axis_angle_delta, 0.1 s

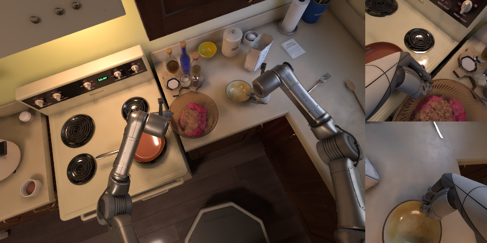R 754 -279 30, 45 37 -81, -36 -76 -54, 0, tips 17 43 133, 24 55 135, 6 54 134, -11 48 130. L 742 124 81, 31 -60 -74, -36 -79 50, 0, tips 17 -43 134, 26 -56 135, 5 -57 135, -11 -55 131. Camera 375 67 929, 35 1 -94, -24 -97 -9

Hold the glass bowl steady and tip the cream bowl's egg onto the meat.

right position: 0.0 0.0 -0.2; rotation: -0.12 -0.79 -0.60 0.4; thumb: -0.8 3.1 -1.6; index: -0.4 -1.8 -0.9; middle: 0.0 -1.0 -0.5; ring: 0.0 -0.2 -0.1
left position: -0.1 0.0 0.1; rotation: -0.86 0.51 0.08 0.2; thumb: -0.7 -3.4 -1.8; index: -0.5 1.8 -0.9; middle: 0.0 1.0 -0.5; ring: 0.0 0.4 -0.2
